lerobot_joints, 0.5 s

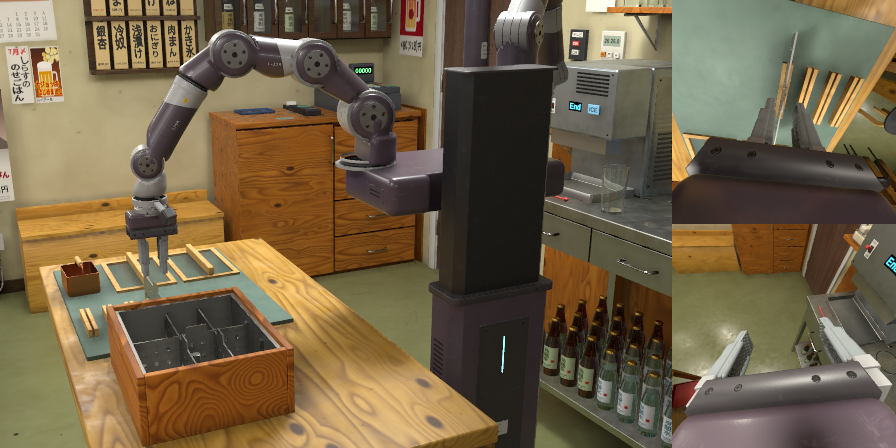R joints 59 3 23 132 122 46 6, 371 -446 1180, 84 -22 -50, -11 -96 24, 94. L joints 80 47 23 77 0 33 -79, 137 638 940, 0 0 -100, -2 100 0, 26. Torso joints 819. Base. Camera -1387 914 1464, 88 -40 -28, -41 -91 0
{"right_j1.pos": 59.4, "right_j2.pos": 3.1, "right_j3.pos": 22.6, "right_j4.pos": 132.0, "right_j5.pos": 121.9, "right_j6.pos": 46.0, "right_j7.pos": 5.8, "right_grip.pos": 100, "left_j1.pos": 80.4, "left_j2.pos": 46.8, "left_j3.pos": 23.4, "left_j4.pos": 76.7, "left_j5.pos": 0.3, "left_j6.pos": 32.9, "left_j7.pos": -79.2, "left_grip.pos": 28, "t1.pos": 818.7, "forward.pos": 0.0, "left.pos": 0.0, "turn_left.pos": 0.0}

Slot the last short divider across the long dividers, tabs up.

{"right_j1.pos": 59.4, "right_j2.pos": 3.1, "right_j3.pos": 22.6, "right_j4.pos": 132.0, "right_j5.pos": 121.9, "right_j6.pos": 46.1, "right_j7.pos": 5.8, "right_grip.pos": 100, "left_j1.pos": 79.8, "left_j2.pos": 51.9, "left_j3.pos": 24.0, "left_j4.pos": 73.5, "left_j5.pos": -0.6, "left_j6.pos": 30.5, "left_j7.pos": -77.9, "left_grip.pos": 28, "t1.pos": 818.7, "forward.pos": 0.2, "left.pos": 0.0, "turn_left.pos": 0.0}
